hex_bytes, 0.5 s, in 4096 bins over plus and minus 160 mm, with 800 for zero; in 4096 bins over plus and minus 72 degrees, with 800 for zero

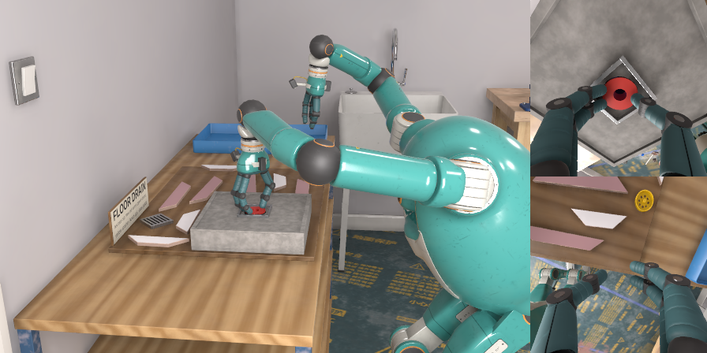R 134 429 1862, -13 99 8, -14 -10 98, 31, tips 0 -25 145, 12 24 146, -12 24 146. L -37 547 1441, 0 100 -1, 79 1 62, 33, tips 0 26 145, 12 -24 146, -12 -24 147. Base. Camera 628, -1 31 95, 100 2 0

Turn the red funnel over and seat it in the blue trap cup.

800800800800800800C14800800800800800800800800800800800800800800800B388008C183380075C82480075B825800800800
